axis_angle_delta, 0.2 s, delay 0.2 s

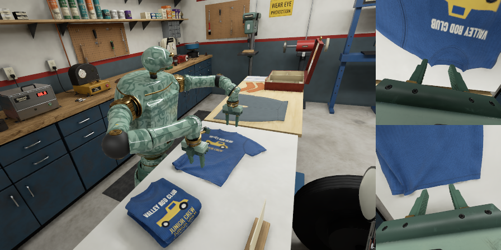R 456 -193 82, 0 12 -99, 99 -10 -2, 48. L 493 234 82, 0 0 -100, -100 9 0, 49. Base. Camera 790 -806 631, -46 77 -45, 88 47 -8

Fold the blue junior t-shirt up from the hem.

right position: 2.8 0.6 -2.4; rotation: -0.98 0.00 -0.19 4.3; gripper: 5.1
left position: 3.8 0.0 -2.5; rotation: -0.28 -0.07 -0.96 0.9
base: 0.0 0.0 0.0
